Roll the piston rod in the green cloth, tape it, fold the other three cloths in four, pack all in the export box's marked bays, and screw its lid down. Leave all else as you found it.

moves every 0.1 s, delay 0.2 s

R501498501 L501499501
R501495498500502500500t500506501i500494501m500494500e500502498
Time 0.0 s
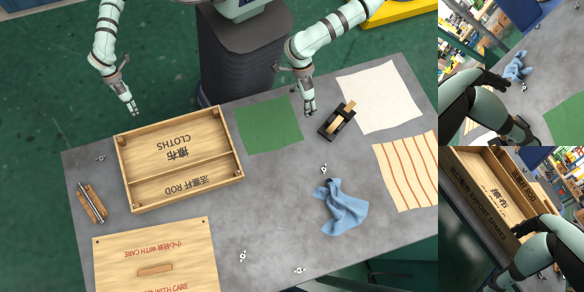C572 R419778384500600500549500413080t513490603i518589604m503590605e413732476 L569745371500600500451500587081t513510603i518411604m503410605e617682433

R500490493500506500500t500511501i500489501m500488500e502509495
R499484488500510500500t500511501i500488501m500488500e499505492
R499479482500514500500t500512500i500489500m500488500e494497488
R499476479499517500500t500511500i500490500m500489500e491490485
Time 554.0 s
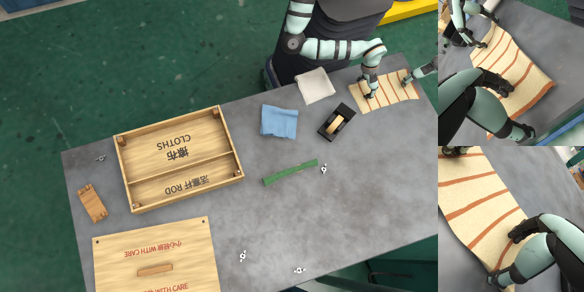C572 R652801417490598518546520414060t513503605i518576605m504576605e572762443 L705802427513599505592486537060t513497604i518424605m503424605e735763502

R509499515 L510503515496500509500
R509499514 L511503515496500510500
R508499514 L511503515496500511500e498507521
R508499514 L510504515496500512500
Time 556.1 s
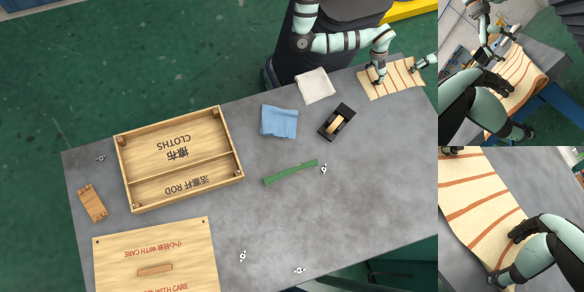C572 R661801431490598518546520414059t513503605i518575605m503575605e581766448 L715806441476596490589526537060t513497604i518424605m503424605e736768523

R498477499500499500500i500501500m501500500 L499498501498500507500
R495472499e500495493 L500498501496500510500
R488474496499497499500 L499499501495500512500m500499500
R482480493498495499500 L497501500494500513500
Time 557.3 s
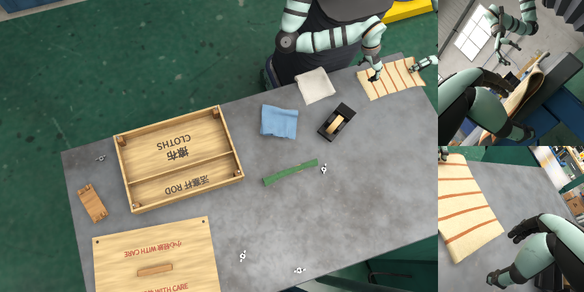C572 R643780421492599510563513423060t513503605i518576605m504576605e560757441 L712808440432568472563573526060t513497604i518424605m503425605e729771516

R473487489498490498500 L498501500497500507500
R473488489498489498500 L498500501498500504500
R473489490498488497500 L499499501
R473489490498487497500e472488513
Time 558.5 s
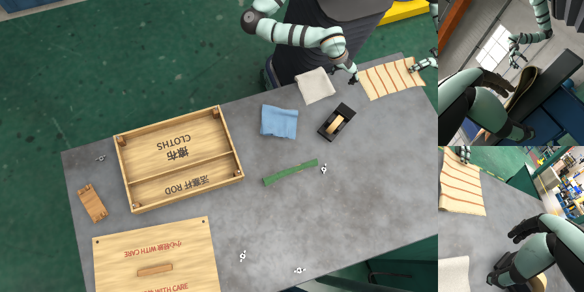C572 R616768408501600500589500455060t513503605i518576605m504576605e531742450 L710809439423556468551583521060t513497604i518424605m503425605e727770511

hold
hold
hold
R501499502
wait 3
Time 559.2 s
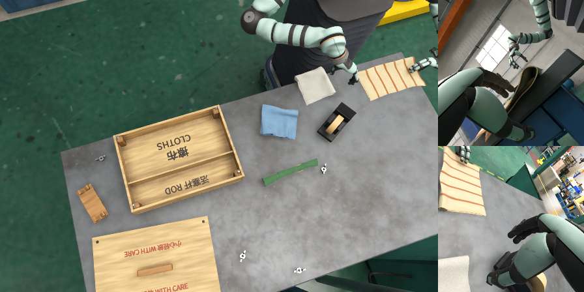C572 R616768409500600500589500455060t513503605i518576605m504576605e532743450 L710809439423556468551583521060t513497604i518424605m503425605e727770511

L501498501t500495500i500505500m500505500
L501496501
L501495500t500495500i500505500m500505500
L501496501t500495500i500505500m500505500
L502496501500500499500t500496500i500505500m500505500
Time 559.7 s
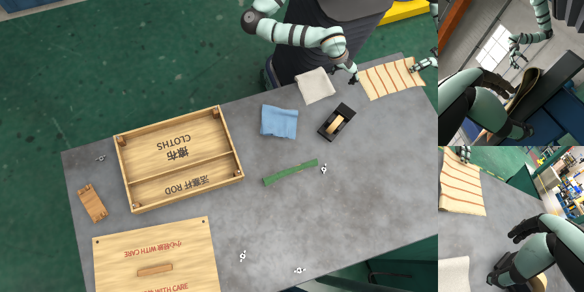C572 R616768409500600500589500455060t513503605i518576605m504576605e532743450 L711808439423556468551583521051t513493605i518429605m503429605e728770512

L502496501t500496500i500505500m500505500
L501496501t500496500i500505500m500505500
L501496501t500496500i500505500m500505500
L501496501t500496500i500505500m500505500
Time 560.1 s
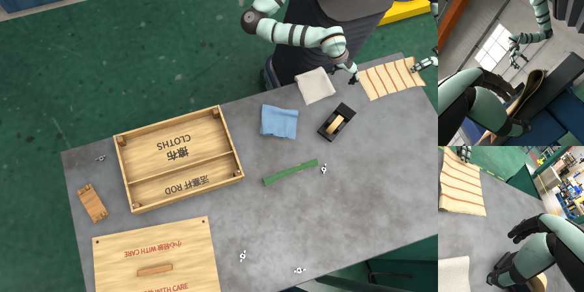C572 R616768409500600500589500455060t513503605i518576605m504576605e532743450 L712807439424556468552583521041t513488605i518434605m503435605e728770513

L501496501t500496500i500505500m500505500
L501495500t500496500i500505500m500505500
L502495500t500496500i500505500m500505500
L502496501t500496500i500505500m500505500
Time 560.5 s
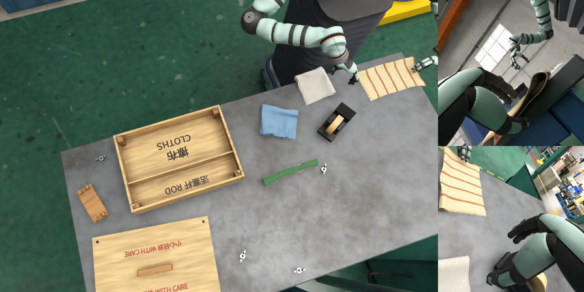C572 R616768409500600500589500455060t513503605i518576605m504576605e532743450 L712805439424556469552583521031t513484605i518440605m503441605e729770513

L501496501500500499500t500495500i500505500m500505500
L501496501t500495500i500505500m500505500
L501496501t500495500i500505500m500505500
L501497501t500495500i500506500m500505500
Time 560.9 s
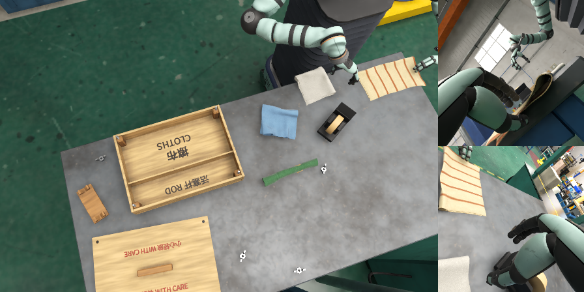C572 R616768409500600500589500455060t513503605i518576605m504576605e532743450 L713804439424557469553582521020t513479605i518446605m503447605e729770514

Lt500495500i500506500m500505500
Lt500495500i500506500m500505500
Lt500495500i500506500m500505500
Lt500495500i500506500m500505500
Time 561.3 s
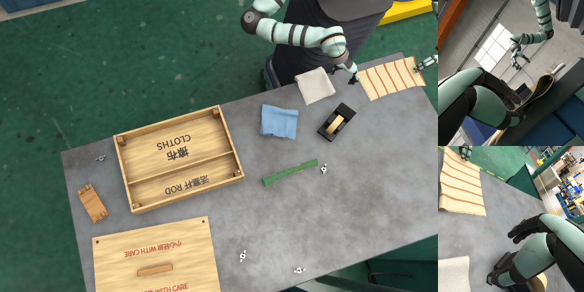C572 R616768409500600500589500455060t513503605i518576605m504576605e532743450 L713804439424557469553582521008t513474605i518453606m503452605e730770514

Lt500495500i500506499m500505500
Lt500495500i500506498m500505500
Lt500493499m500506499
Lt500495499i499503499m500502499
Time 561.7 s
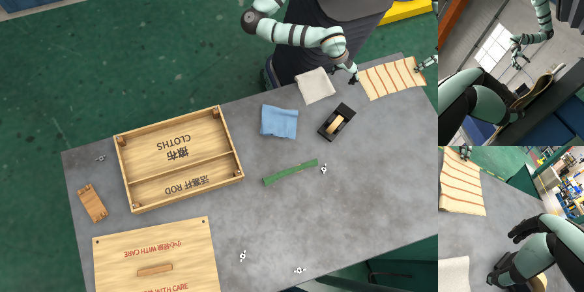C572 R616768409500600500589500455060t513503605i518576605m504576605e532743450 L713804439424557469553582521001t513471605i518457606m503457606e730770514

Lt500489497i499507498m500504498
Lt501483494i498512495m501505496
Lt502479492i498514494m501507496
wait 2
Lm500508496
L499496501501500498500i497513494
L498490501502500495500
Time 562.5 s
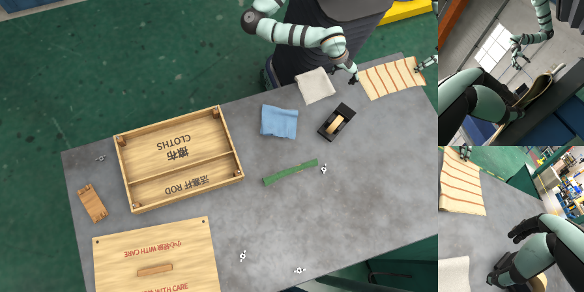C572 R616768409500600500589500455060t513503605i518576605m504576605e532743450 L713804439424557469553582521000t513470605i519459605m503457606e729770514

L497484500503500492500
L495478499503500488500
L493474499504500486500
L490474498505500485500
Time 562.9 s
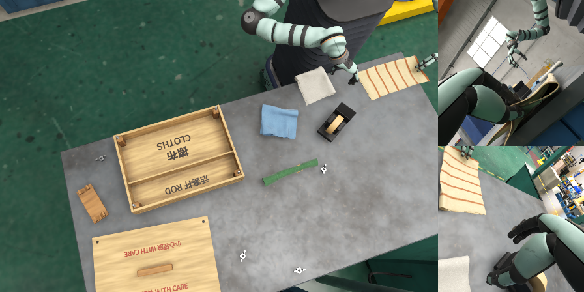C572 R616768409500600500589500455060t513503605i518576605m504576605e532743450 L712798439432568471563574525000t513469605i519459605m502459605e731770519

L487475497504500485500
L485477497504500486500
L483478496504500486500
L481479495504501486500
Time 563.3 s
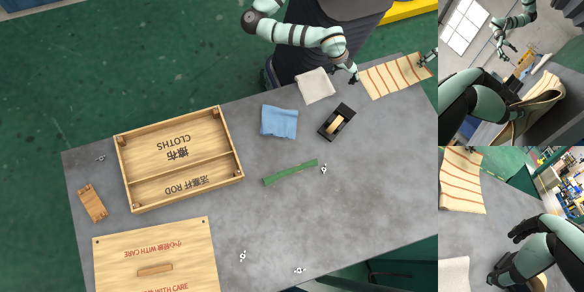C572 R616768409500600500589500455060t513503605i518576605m504576605e532743450 L707788437450583477578555530000t513469605i519459605m502459605e735768523

L479481494504500486500e506494485
L477484494504500486500e504494482
L476486494504500486500e505492478
L475487494505500486500e505490474
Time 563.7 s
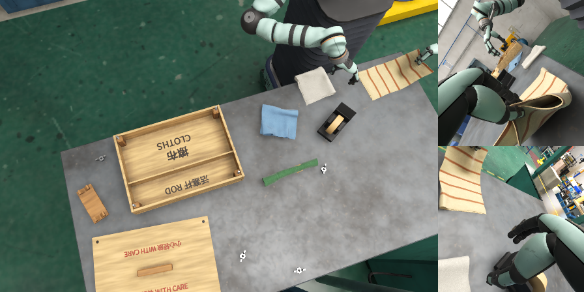C572 R616768409500600500589500455060t513503605i518576605m504576605e532743450 L699781435470594483588534533000t513469605i519459605m502459605e738765517

L474490494505500486500e502490471
L474492493504500486500e498490469
L474494493504500486500e495489467
L474497493504500486500e492488465
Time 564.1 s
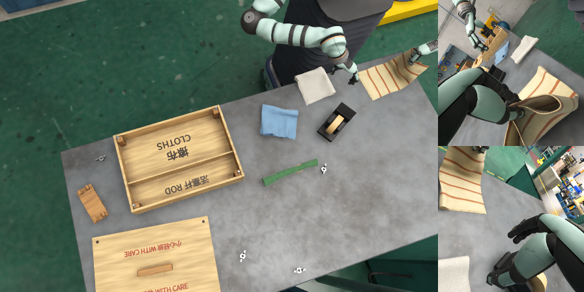C572 R616768409500600500589500455060t513503605i518576605m504576605e532743450 L688777431491599490593512534000t513469605i519459605m502459605e740761505

L473499493504500486500e489488465
L473501493504500485500e485488464
L474504493504500485500e482488465
L475506494504500486500e479488468
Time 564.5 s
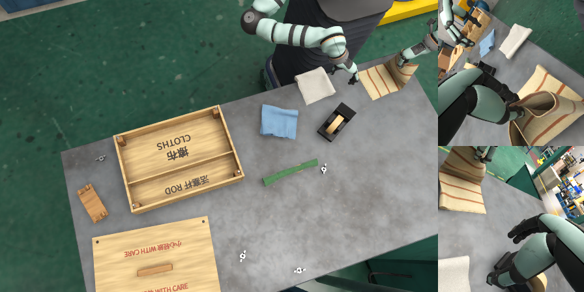C572 R616768409500600500589500455060t513503605i518576605m504576605e532743450 L677778428514599497593488535000t513469605i519459605m503460605e735755489

L476508494504501486500e476488470
L477510495505501485500e473488472
L479512495504500485500
L481514495504500486500
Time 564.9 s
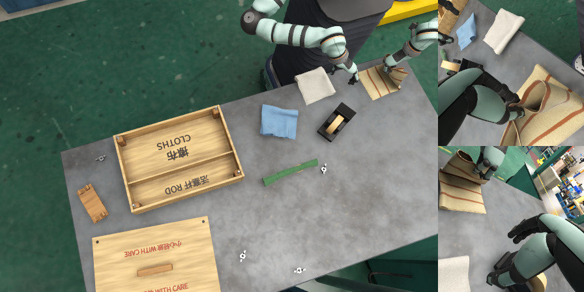C572 R616768409500600500589500455060t513503605i518576605m504576605e531743450 L667782425536593505588465532000t513469605i519459605m503460605e725750475

L485513497503500488500
L490508499502500491500
L496504500501500495500
hold
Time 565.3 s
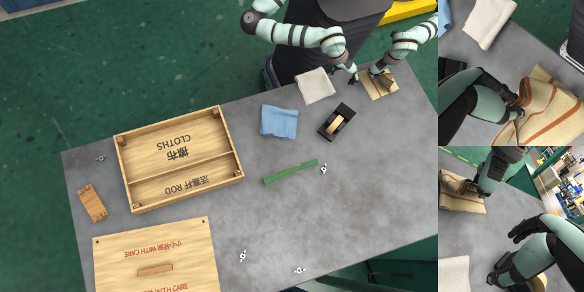C572 R616768409500600500589500455060t513503605i518576605m504576605e532743450 L661787423553584510579447530000t513469605i519459605m503460605e714746468

hold
hold
L500498501
hold
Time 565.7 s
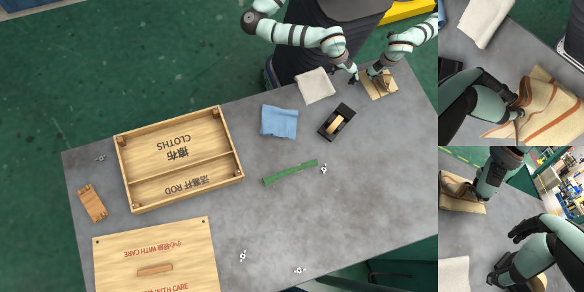C572 R616768409500600500589500455060t513503605i518576605m504576605e532743450 L661788423554584510579446530000t513469605i519459605m503460605e713746467

hold
hold
hold
hold
